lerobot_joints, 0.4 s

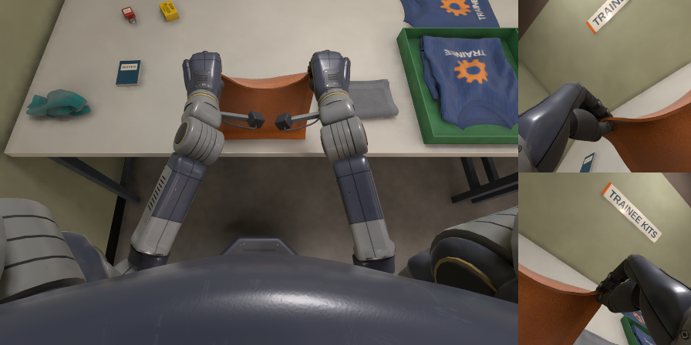R joints -16 -5 0 115 154 34 -155, 522 -127 248, 66 1 -75, 75 2 66, 0, tips 15 40 125, 21 52 126, 4 51 125, -13 47 121, -28 49 109. L joints -51 -3 24 113 135 43 -137, 520 98 248, 66 3 -75, -75 -3 -67, 0, tips 15 -38 125, 20 -52 126, 2 -48 126, -13 -47 122, -28 -49 110. Torso joints 684. Base. Head 0 69. Camera 88 0 719, 36 0 -93, 0 -100 0
{"right_j1.pos": -16.4, "right_j2.pos": -5.4, "right_j3.pos": 0.3, "right_j4.pos": 115.1, "right_j5.pos": 153.6, "right_j6.pos": 34.2, "right_j7.pos": -154.9, "right_grip.pos": 0, "right_thumb_x.pos": 15.2, "right_thumb_y.pos": 40.5, "right_thumb_z.pos": 124.8, "right_index_x.pos": 20.7, "right_index_y.pos": 51.7, "right_index_z.pos": 126.0, "right_middle_x.pos": 4.4, "right_middle_y.pos": 50.9, "right_middle_z.pos": 125.1, "right_ring_x.pos": -12.7, "right_ring_y.pos": 47.0, "right_ring_z.pos": 121.2, "right_little_x.pos": -28.1, "right_little_y.pos": 49.2, "right_little_z.pos": 108.7, "left_j1.pos": -50.9, "left_j2.pos": -2.9, "left_j3.pos": 23.9, "left_j4.pos": 112.8, "left_j5.pos": 135.4, "left_j6.pos": 43.0, "left_j7.pos": -136.6, "left_grip.pos": 0, "left_thumb_x.pos": 14.5, "left_thumb_y.pos": -37.5, "left_thumb_z.pos": 125.3, "left_index_x.pos": 20.1, "left_index_y.pos": -51.9, "left_index_z.pos": 126.1, "left_middle_x.pos": 2.0, "left_middle_y.pos": -47.7, "left_middle_z.pos": 125.8, "left_ring_x.pos": -12.6, "left_ring_y.pos": -46.9, "left_ring_z.pos": 121.9, "left_little_x.pos": -27.6, "left_little_y.pos": -48.8, "left_little_z.pos": 109.6, "t1.pos": 684.2, "forward.pos": 0.0, "left.pos": 0.0, "turn_left.pos": 0.0, "pan.pos": -0.1, "tilt.pos": 68.7}

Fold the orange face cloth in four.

{"right_j1.pos": -17.2, "right_j2.pos": -9.1, "right_j3.pos": -1.3, "right_j4.pos": 122.2, "right_j5.pos": 149.6, "right_j6.pos": 36.0, "right_j7.pos": -152.3, "right_grip.pos": 0, "right_thumb_x.pos": 18.9, "right_thumb_y.pos": 70.8, "right_thumb_z.pos": 110.6, "right_index_x.pos": 19.3, "right_index_y.pos": 32.8, "right_index_z.pos": 118.1, "right_middle_x.pos": 4.4, "right_middle_y.pos": 44.2, "right_middle_z.pos": 121.6, "right_ring_x.pos": -12.6, "right_ring_y.pos": 47.2, "right_ring_z.pos": 121.6, "right_little_x.pos": -28.0, "right_little_y.pos": 49.1, "right_little_z.pos": 108.7, "left_j1.pos": -52.1, "left_j2.pos": -6.4, "left_j3.pos": 21.6, "left_j4.pos": 119.8, "left_j5.pos": 133.0, "left_j6.pos": 46.2, "left_j7.pos": -135.2, "left_grip.pos": 0, "left_thumb_x.pos": 18.6, "left_thumb_y.pos": -70.0, "left_thumb_z.pos": 110.4, "left_index_x.pos": 19.4, "left_index_y.pos": -33.7, "left_index_z.pos": 118.2, "left_middle_x.pos": 4.5, "left_middle_y.pos": -38.7, "left_middle_z.pos": 120.6, "left_ring_x.pos": -12.6, "left_ring_y.pos": -47.7, "left_ring_z.pos": 121.9, "left_little_x.pos": -27.6, "left_little_y.pos": -48.8, "left_little_z.pos": 109.6, "t1.pos": 684.2, "forward.pos": 0.0, "left.pos": 0.0, "turn_left.pos": 0.0, "pan.pos": -0.1, "tilt.pos": 68.7}
